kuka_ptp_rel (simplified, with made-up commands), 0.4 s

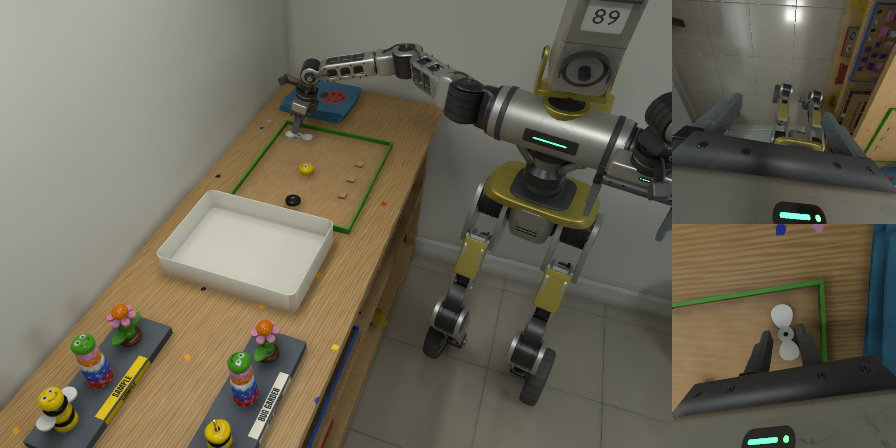R joints 101 132 -108 65 -94 63 9, -20 -772 45, 7 -25 -97, -96 -27 0, 33. L joints 152 40 -120 101 136 -97 51, 358 186 400, 0 0 -100, 0 -100 0, 110. Torso joints 355. Base. Camera 1236 126 1069, -62 -37 -69, -52 86 1

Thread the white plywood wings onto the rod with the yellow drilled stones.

R: PTP_REL {A1 2.38, A2 -0.54, A3 -3.91, A4 -1.76, A5 -0.13, A6 -2.50, A7 0.09}
L: PTP_REL {A1 0.00, A2 0.05, A3 -0.02, A4 0.02, A5 -0.02, A6 0.00, A7 -0.03}
